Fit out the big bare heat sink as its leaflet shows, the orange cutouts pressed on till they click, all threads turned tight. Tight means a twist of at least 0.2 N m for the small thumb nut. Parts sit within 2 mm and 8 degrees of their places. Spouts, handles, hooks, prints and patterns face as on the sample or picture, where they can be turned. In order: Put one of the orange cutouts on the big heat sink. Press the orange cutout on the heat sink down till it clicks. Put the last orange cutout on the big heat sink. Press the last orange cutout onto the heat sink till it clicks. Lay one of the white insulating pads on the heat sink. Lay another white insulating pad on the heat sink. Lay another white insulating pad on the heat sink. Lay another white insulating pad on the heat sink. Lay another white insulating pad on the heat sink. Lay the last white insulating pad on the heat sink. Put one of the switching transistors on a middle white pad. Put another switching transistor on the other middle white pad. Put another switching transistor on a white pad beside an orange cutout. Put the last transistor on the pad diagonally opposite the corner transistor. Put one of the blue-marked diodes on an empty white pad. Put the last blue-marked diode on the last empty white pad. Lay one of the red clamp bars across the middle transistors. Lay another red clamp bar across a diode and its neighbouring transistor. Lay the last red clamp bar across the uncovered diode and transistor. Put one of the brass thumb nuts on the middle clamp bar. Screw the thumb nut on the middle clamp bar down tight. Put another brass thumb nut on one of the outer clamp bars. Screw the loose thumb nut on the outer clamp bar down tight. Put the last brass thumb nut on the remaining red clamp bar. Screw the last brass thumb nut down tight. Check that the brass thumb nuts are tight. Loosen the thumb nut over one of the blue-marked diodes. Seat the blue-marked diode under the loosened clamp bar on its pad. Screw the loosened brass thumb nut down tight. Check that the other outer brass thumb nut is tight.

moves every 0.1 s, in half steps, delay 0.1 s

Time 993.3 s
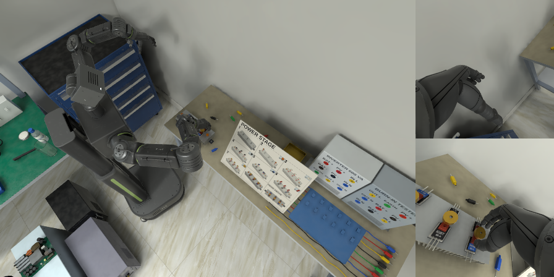C561 R475783420500600500583500556034t512516604i518563606m504563606r489563602l477564591e470704341 L401724524500600499417500444081t513510603i518411604m503410605r489410602l476412586e311707516

hold
hold
hold
R498500499500484500500e498512485
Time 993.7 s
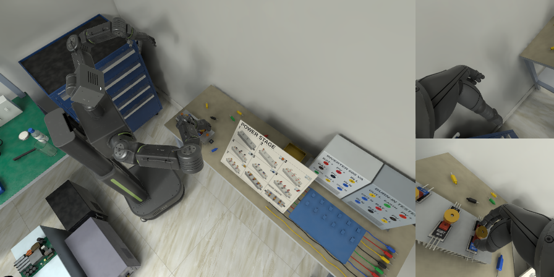C561 R475785420500600500583500556034t512516604i518563606m504563606r489563602l477564591e470706340 L401724524500600500417500444081t513510603i518411604m503410605r489410602l476412586e310707516

R498502499500468500500e496524468
R498502499500448500500e492538450
R499500498500434500500e488544441
R499500496500424500500e486546443
